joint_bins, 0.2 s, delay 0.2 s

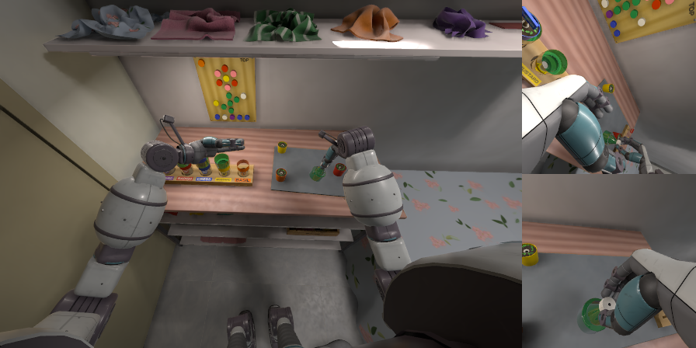R joints 16 24 4 119 10 -98 52, 587 -374 149, 4 22 -97, 71 -69 -13, 21, tips 22 38 153, 34 78 154, 9 79 154. L joints 26 29 -20 120 67 -62 101, 590 -1 316, -3 -100 -1, -70 2 71, 80, tips 22 -8 153, 34 -108 155, 9 -108 154. Torso joints 553. Base. Head -8 53. Camera 122 -10 745, 60 -9 -80, -15 -99 0

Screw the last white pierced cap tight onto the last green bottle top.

124 120 145 121 193 158 86 12 128 128 128 128 128 128 128 128 128 145 121 122 111 141 111 137 172 128 128 128 128 128 128 128 128 128 128 128 128 128 128 128
